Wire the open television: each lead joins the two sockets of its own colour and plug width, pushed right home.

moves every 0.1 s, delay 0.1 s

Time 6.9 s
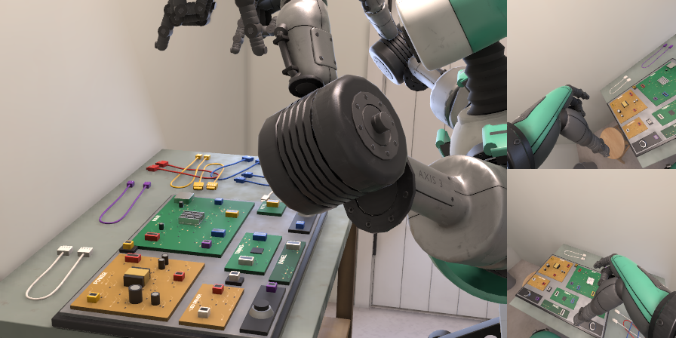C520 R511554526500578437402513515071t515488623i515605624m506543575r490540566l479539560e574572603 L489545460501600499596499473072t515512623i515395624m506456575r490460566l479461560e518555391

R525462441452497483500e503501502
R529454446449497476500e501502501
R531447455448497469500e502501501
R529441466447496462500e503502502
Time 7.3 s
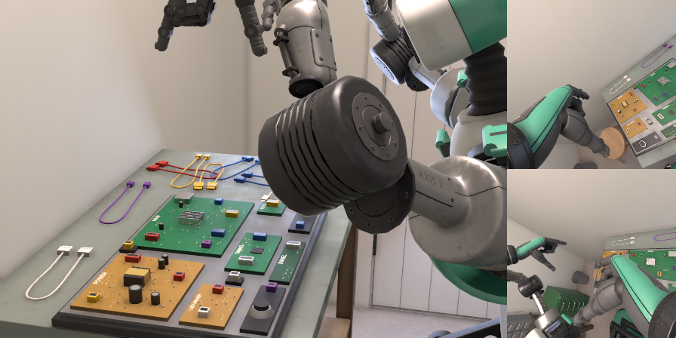C520 R524533502519514403413548490071t515488623i515605624m506543575r490540566l479539560e574572603 L489545460501600499596499473072t515512623i515395624m506456575r490460566l479461560e518555391

R524437479447495456500e504501502
R516438492448493451500e503503502
R506442503450491447500e501503501
R495450512452489443500e501502501
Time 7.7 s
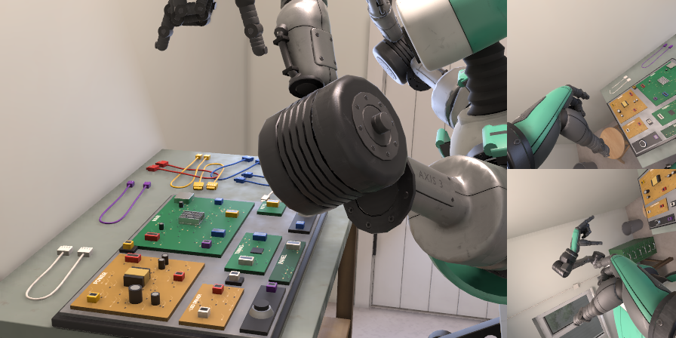C520 R530504498506434425461567437071t515488623i515605624m506543575r490540566l479539560e575573604 L489545460501600500596499473072t515512623i515395624m506456575r490460566l479461560e518555391

R484460519454488442500e501502501
R476473523456487442500e501503501
R471487523458486444500
R468499522460487446500
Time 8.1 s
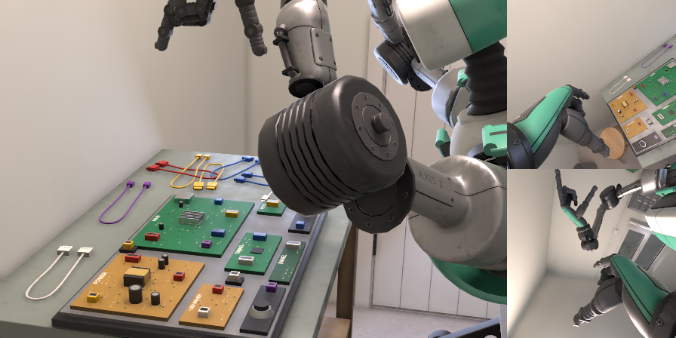C520 R519492508448420472519521404071t515488623i515605624m506543575r490540566l479539560e576573604 L489545460501600500596499473072t515512623i515395624m506456575r490460566l479461560e518554391

R467510520462488449500
R470517518465490453500
R474523514469492457500
R478526511472494462500
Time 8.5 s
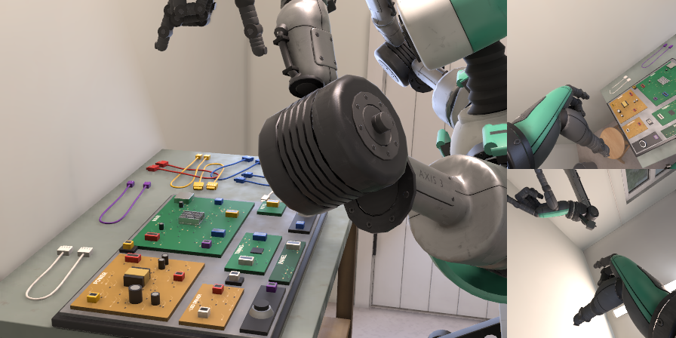C520 R504500517407465491525454415071t515488623i515605624m506543575r490540566l479539560e576574604 L489545460501600500596499473072t515512623i515395624m506456575r490460566l479461560e518555391

R483527508476495467500e500501500
R487525506480497472500e504497501
R491521504484499478500
R495516502488499484500
